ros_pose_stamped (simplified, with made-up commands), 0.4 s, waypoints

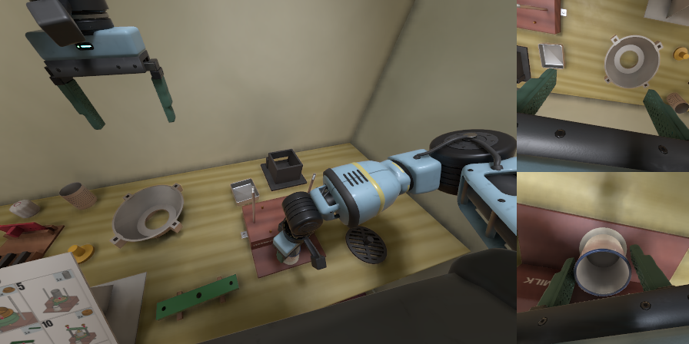R 365 -151 37, 1 -1 -100, -46 89 -1, 66. L 510 139 424, 0 0 -100, 0 100 0, 110. Base. Head -12 45. Camera 186 -17 570, 69 -15 -71, -21 -98 0
right_pose: {position: {x: 0.3647, y: -0.1513, z: 0.0371}, orientation: {x: -0.239, y: 0.971, z: -0.006, w: 0.002}}
right_gripper: {position: 0.0661}
left_pose: {position: {x: 0.5103, y: 0.1393, z: 0.4236}, orientation: {x: 0.000, y: 1.000, z: 0.000, w: 0.000}}
left_gripper: {position: 0.1100}
base: {forward: 0.0000, left: 0.0000, turn_left: 0.000}
head: {pan: -0.209, tilt: 0.784}

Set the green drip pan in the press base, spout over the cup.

right_pose: {position: {x: 0.3650, y: -0.1554, z: 0.0851}, orientation: {x: -0.244, y: 0.970, z: -0.003, w: -0.002}}
left_pose: {position: {x: 0.5103, y: 0.1393, z: 0.4235}, orientation: {x: 0.000, y: 1.000, z: 0.000, w: 0.000}}
head: {pan: -0.206, tilt: 0.784}
